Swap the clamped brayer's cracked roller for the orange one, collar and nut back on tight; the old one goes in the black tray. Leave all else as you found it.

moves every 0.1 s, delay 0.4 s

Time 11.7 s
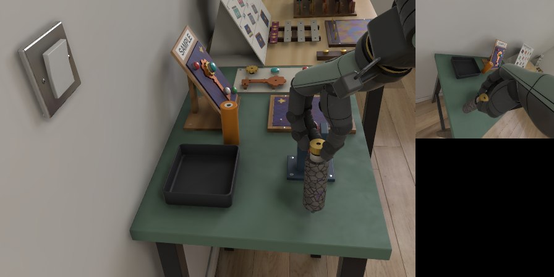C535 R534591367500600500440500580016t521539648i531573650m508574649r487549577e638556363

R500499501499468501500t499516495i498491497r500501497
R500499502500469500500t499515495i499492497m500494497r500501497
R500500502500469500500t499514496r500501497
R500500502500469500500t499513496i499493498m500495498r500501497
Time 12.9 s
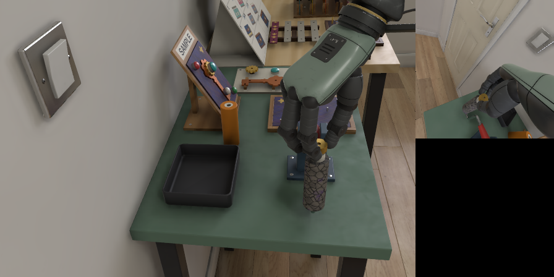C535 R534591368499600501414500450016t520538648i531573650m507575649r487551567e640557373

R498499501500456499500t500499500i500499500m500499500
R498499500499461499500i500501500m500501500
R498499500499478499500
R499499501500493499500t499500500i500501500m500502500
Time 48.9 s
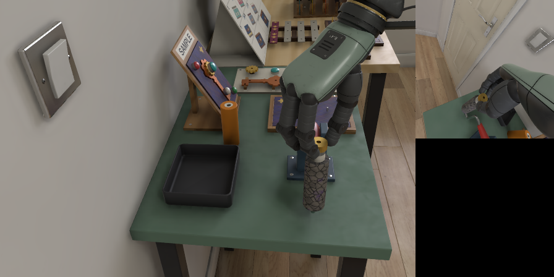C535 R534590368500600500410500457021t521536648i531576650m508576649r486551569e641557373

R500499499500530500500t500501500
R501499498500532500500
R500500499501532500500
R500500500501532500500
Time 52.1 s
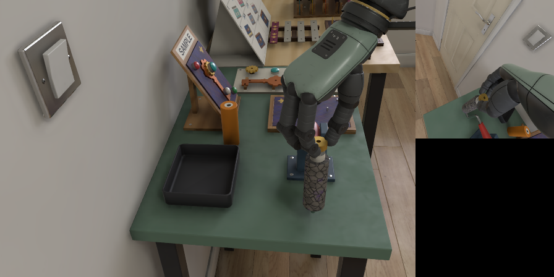C535 R534590368500600501413500450017t520539648i530574649m508576649r486551568e638556374

R498499500499473499500
R499499500499480499500
R499499500500483500500
R499498500500484500500
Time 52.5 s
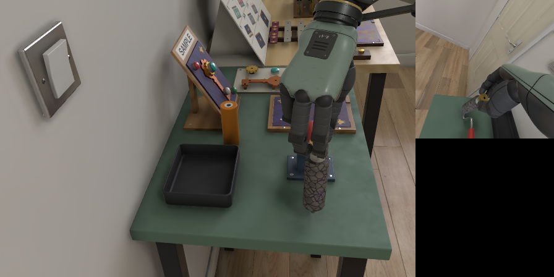C535 R534590368499600501450500413017t520539648i530574649m508576649r486551568e625551378

R499497500500490500500
R499496500
R499496500t500512497i500495499m500494498
Rt500513496i499494499m500493498
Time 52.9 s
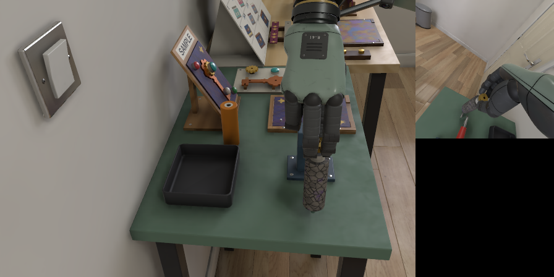C535 R534590368499600500479500402017t520539648i530574649m508575649r486551568e617547380

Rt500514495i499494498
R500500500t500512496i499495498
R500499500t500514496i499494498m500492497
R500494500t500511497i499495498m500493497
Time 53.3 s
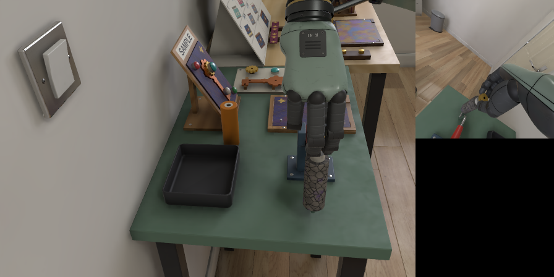C535 R534589368500600500485500401017t520539648i531574649m508576649r486551568e616547380

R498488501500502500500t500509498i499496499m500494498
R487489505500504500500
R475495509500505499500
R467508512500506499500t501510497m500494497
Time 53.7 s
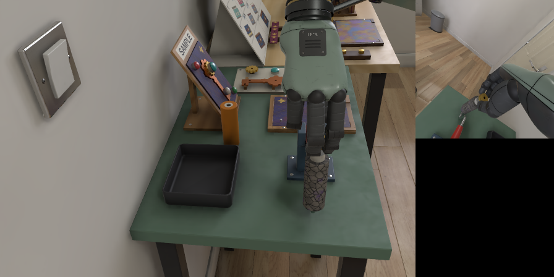C535 R534588368500600500485500401017t520539648i531574649m508576650r486551568e616547380

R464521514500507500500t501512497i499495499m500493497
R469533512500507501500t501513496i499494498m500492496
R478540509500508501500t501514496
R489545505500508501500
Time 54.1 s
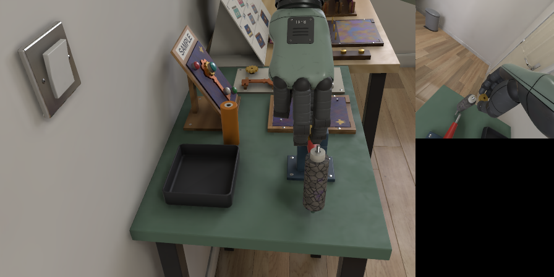C535 R526585371500600500479500402017t519539648i531573649m508576650r486551568e608541383

R497548502500507502500
R500548501501507502500
R500544501501507502500
R500535500500505501500
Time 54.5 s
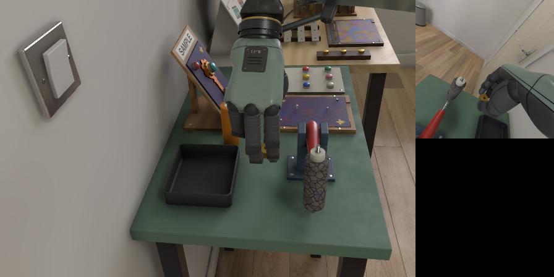C535 R514600375502600499468500405016t520539648i531573649m508575649r486551568e601536385

R501525500
R501517500501501501500
R500512500t501511497i499496499m499494498
R500507499500500501500t500504499i500498499m500498499
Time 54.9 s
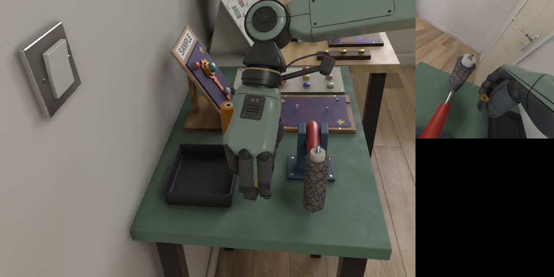C535 R513620376501600500458500409016t520539648i531573649m508575649r486551568e598534386

R500502500t500499500i500501500m501500500
Rm501501500
Rt500499500i500501500
Rt500499500i500501500m500501500
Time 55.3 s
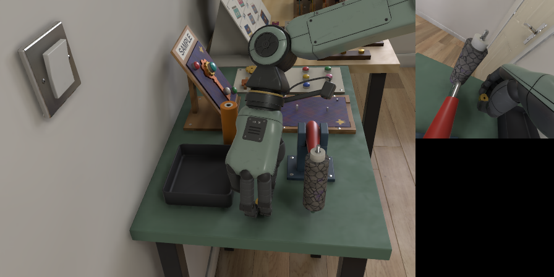C535 R513628376500600500457500410017t520539648i531573649m508575649r486551568e595531387

Rt500497500i500503500m500502500
Rt500496500i500503500m499503499
Rt500496500
R500500500i499500500m500501500
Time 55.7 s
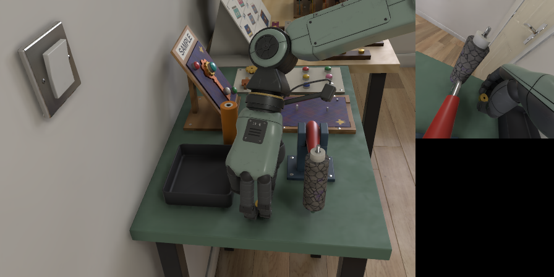C535 R513628376500600500457500410020t520537648i531575649m509577650r486551568e596531387

R500495500500502500500i500499500m500499500
R500488500500504500500i500499500
R500481499500506500500i500501500m500499500r500498505
R500476499500507500500m500500501r500499506
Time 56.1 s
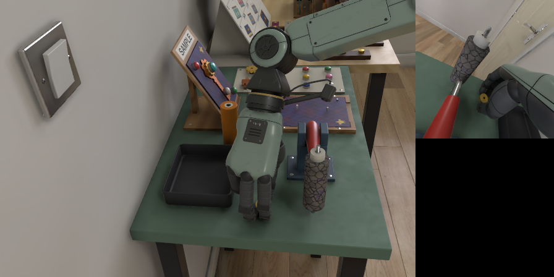C535 R513628376500600500457500410026t519534648i531578649m508580649r486551568e596531387

R502474499500508500500i500502501r500499506
R504472499500509500500r500499506
R506470498500509500500r500499506
R507469497500510500500r500499504
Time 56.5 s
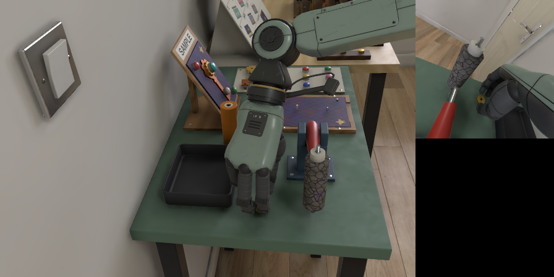C535 R513621376500600500451500413026t519533648i531578649m508579649r486550570e604539384

R511468495500511499500
R515467494499511499500r500500501
R518467493499512500500r500500501
R522467491500513500500
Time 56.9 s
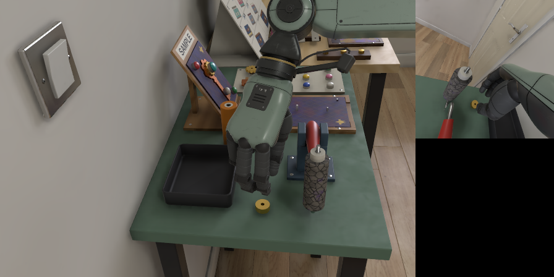C535 R515608375499600500439500420027t519533648i531579650m508579650r487549578e615546381

R525469489500513499500
R526479489500513499500
R525491490500513499500
R516506493500509499500
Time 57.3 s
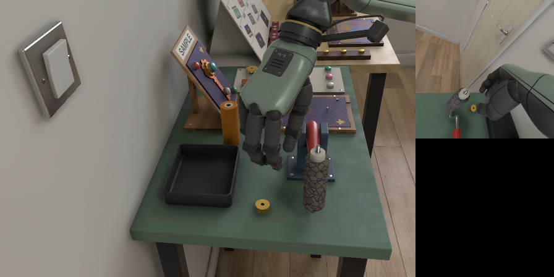C535 R523594372499600500426499433027t519533648i531579650m508579650r486549580e627552377

R505517498500504499500
R500518500
R499513500i500497500m500499500
R500507500t500503501i500494500m500495500
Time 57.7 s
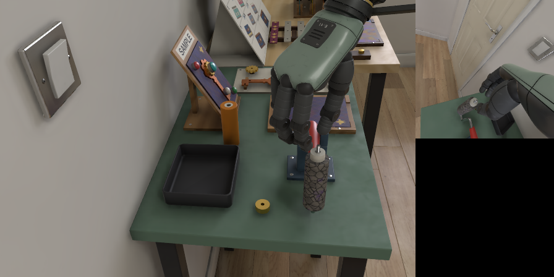C535 R534586368499600500414499449027t519533648i531579650m508579650r487549580e638556374

R501503500t500507501i500494500
R501501500t500504500i500494500m500495500
Rt500505500m500495500
Rt500503499i499498499m500499499
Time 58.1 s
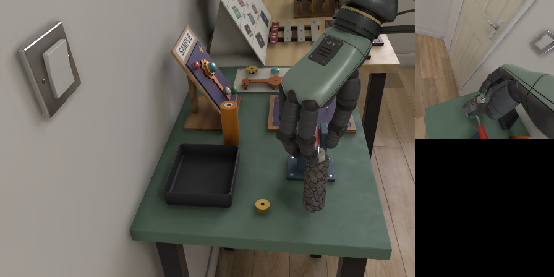C535 R534593368500600500413500450026t519533648i531578650m508579650r487549580e640557373

Rt500506498i499497498m500498498r500500498
Rt501510497i499495498m500497498r500500496
R500500500t501508498i499496499
Rt501506498r500500496
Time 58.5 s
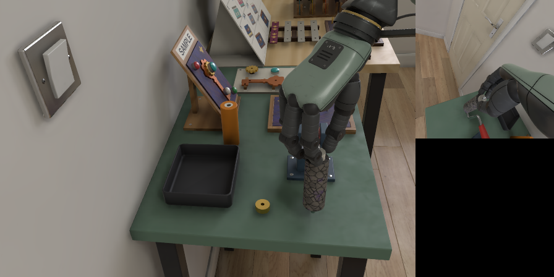C535 R534594368500600500413500450015t520538649i531572651m508573650r487549580e640557373

R499494500500501500500t501505499r500500497
R500487500500502500500r500500497
R500482500500503500500i500497499m500497499r500501497
R500480502500503500500
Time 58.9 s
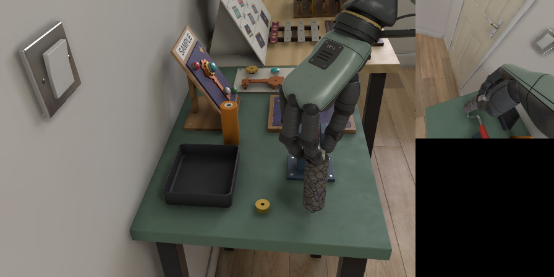C535 R534594368500600500413500450013t519540648i531571650m508574649r487549576e640557373

R501480513500504500500r500501497
R502484526500506500500
R502494538500507500500r500501497
R503505546500507500500t501507498
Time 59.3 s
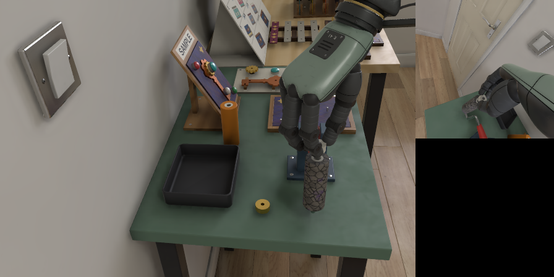C535 R534588368500600500412500453014t519539648i531571650m508573649r486549572e639557373

R504510550500507500500r500501498
R504511550500507499500t501508498i499497499r500501499
R503515549500507499500t501508498i499496499m500496499
R503519547501507500500t501509498
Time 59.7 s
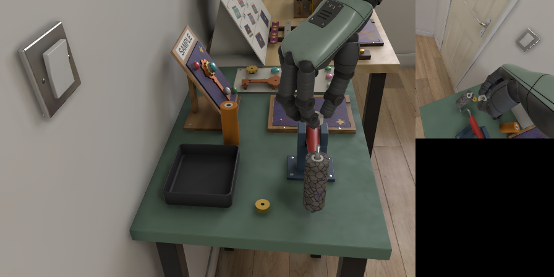C535 R535583381499600500408499461014t519539648i531571650m508573649r486550569e639556377

R503526542501507500500
R503533536501508500500
R502541529501508500500m499495498
R502546520501507500500
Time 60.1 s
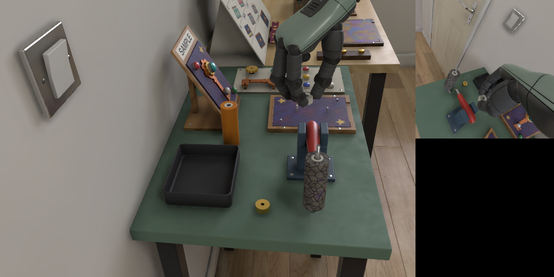C535 R536589403500600499404500472013t520540648i531571650m508573650r486552567e638556382

R501547512502507501500
R501546505502507501500
R501537501501505500500
R500527499501503500500
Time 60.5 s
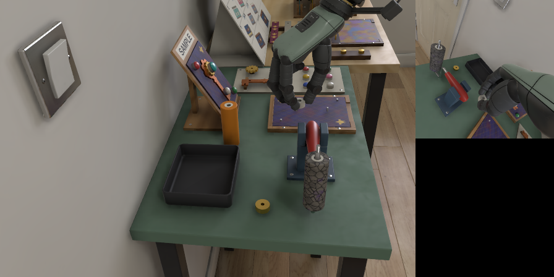C535 R537605418501600499401500483013t520540648i531571650m508573650r486552567e639555385

R499518499501501501500
R500512499t500507498m500497499
R500507499t500502499i500499499m500499499
R500503499t500499500i500501500m500501500
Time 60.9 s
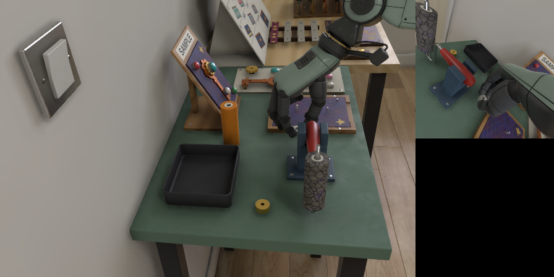C535 R537623421501600499400501491013t520540648i531571650m508573650r486552567e639556385

hold
Rt501499500i500501500m500501500
R500501500i500501500m500501500
Rt500497500i500503500m500503500
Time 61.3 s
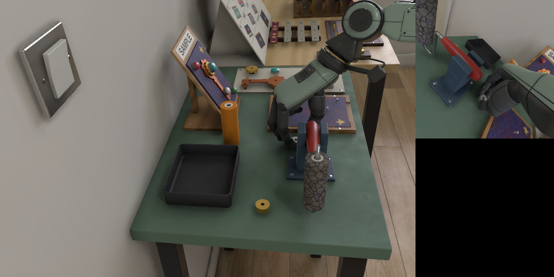C535 R537628421500600500400500492014t519540648i531571650m508574650r486552567e639556385

Rt500493500i500507500m500506500r500499503
Rt500491500r500498507
Rt500492500m500502500r500497508
R500500500t500494500i500502500r500498508
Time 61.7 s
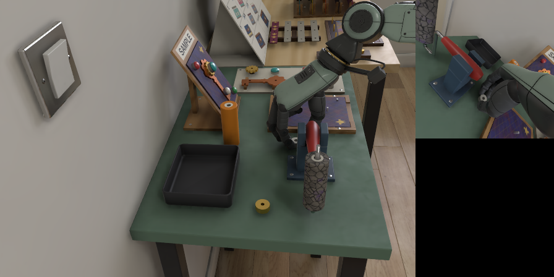C535 R537628421500600500400500492017t519538648i531573650m508575650r486552567e639556385

R500495500t500496501
R500488500i500504500m501502500r500500503
R500479500t500497500i500506500m501506500
R500471499t500497500i500506500m500507500r500500501
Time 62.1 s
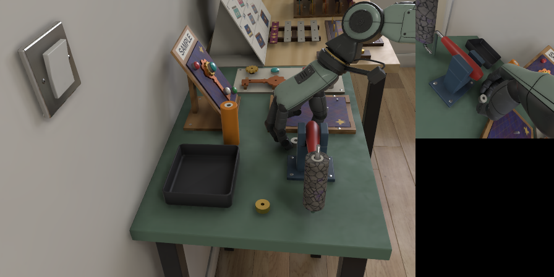C535 R537628421500600500400500492030t519531648i531579650m508580650r487549575e639556385

R500463497
R500457493
R499455486
R498456478
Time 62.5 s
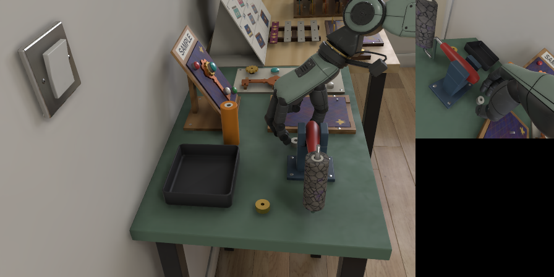C535 R537621421500600500400500492038t519527649i531584650m508584650r487548579e640556384

R497462470
R497469464
R497476458
R497482454
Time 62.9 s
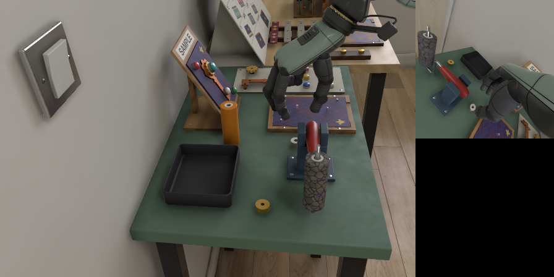C535 R537602416499600500400499492043t519525649i531587650m508587650r487548579e642557382

R496486453
R496489452
R497491452
R497493453
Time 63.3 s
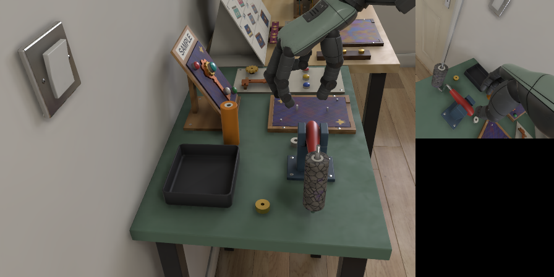C535 R536589399500600501400500492043t519525649i531587650m508587650r487548579e643557377

R497506462
R498523473
R499530486
R500529496
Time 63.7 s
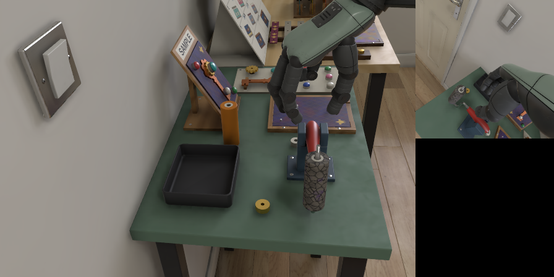C535 R535584378500600501400500492043t519525649i531587650m508587650r487548579e644558372

R500522500
R500514501t500503500i500499500m500499500
R500508500t500507500i500495500m500495500
R500504500m500492500
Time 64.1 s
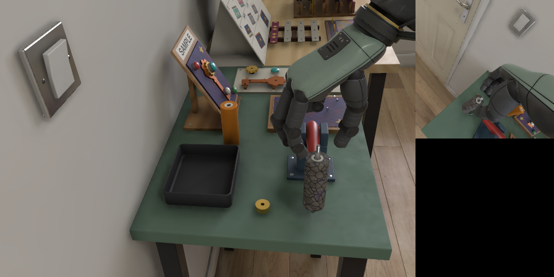C535 R534592368500600501400500492043t519525649i531587650m508587650r487548579e646558370

Rt500505500i500495500m500495500
Rt500504500i500495500m500495500
Rt500499500i500495500m501500500
Rt500503499i499500500m500498499
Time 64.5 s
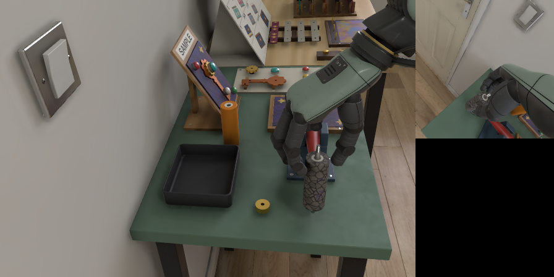C535 R534599368500600500400500492036t519529649i531584650m508584650r487548579e648559370

Rt501508498i499499499m500496498r500500497
Rt501510498i499498499r500500496
R500499500i500496499m500495499
R500493500r500500497
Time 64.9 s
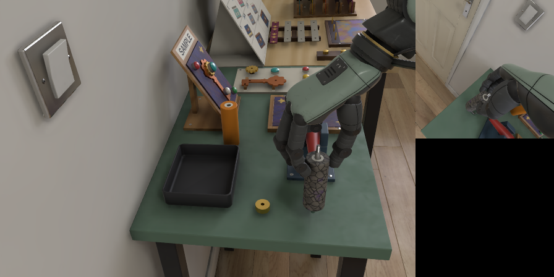C535 R534599368500600500400500492030t519531649i531580650m508581650r487548579e648559370

R500485500r500500497
R500473500t500509498m500494498r500500497
R500463500t501510498i499496499r500501497
R500458500t501511497i499495499r500501497
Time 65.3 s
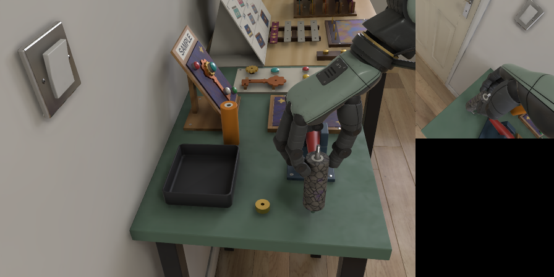C535 R534599368500600500400500492028t520533649i531580650m508580650r487548576e648559370

R500456500t501512497m500493498r500501497
R499454500r500501497
R497454501
R484469509500502499500r500501498
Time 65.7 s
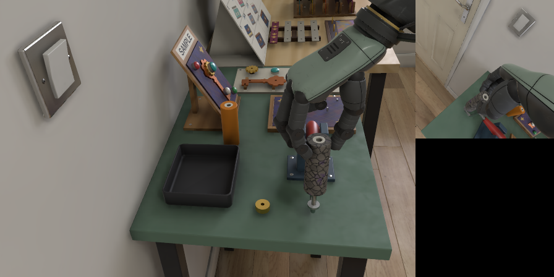C535 R534586368499600500400499492028t520533649i531580650m508580650r487549572e644558370

R468488518500505499500
R459502523500506499500
R456510525500507500500
R456513525500507501500
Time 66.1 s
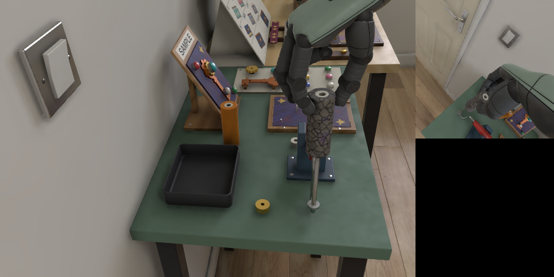C535 R533567368499600500400499492028t520533648i531580650m508580650r486550568e634555371

R457513524500507501500
R458515524501508501500
R458519524501508502500
R462526521500508502500
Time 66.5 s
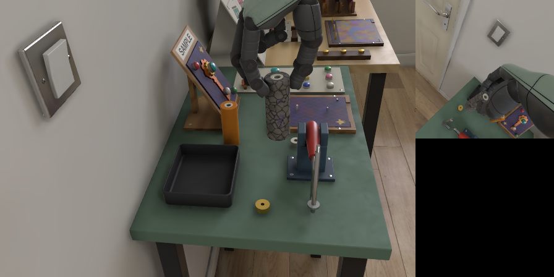C535 R514569378501600500400501502028t520533648i531580650m508580650r486551567e619549374

R468533518501508502500
R475538514501507502500
R483539510501506502500
R490531506501505501500
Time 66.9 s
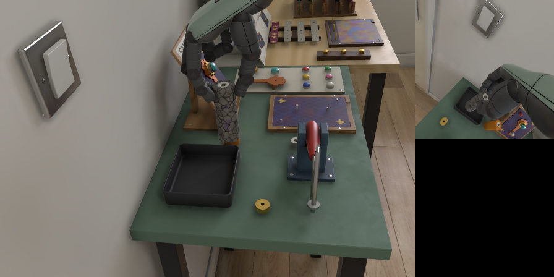C535 R496577388501600499401501513027t520533648i531580650m508580650r486551567e606541378

R494521503501504501500
R497511501
hold
R501499500500500501500
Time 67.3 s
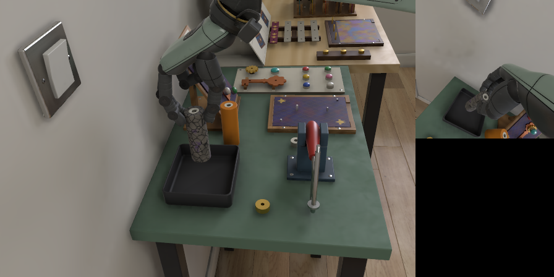C535 R486593394501600500403501523027t520533648i531580650m508580650r486551567e600536379

hold
R500501501
R500507500t500511497m499493497r500501500
R500513500
